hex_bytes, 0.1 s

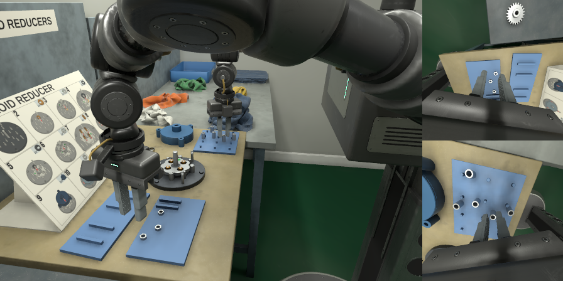R 44 416 933, 0 100 0, 97 0 25, 17. L -143 339 418, 0 100 0, -89 0 46, 26. Base. Camera 1306, 0 43 90, 100 0 0

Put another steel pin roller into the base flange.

800800800800800800E51800800800800800800C30800800800
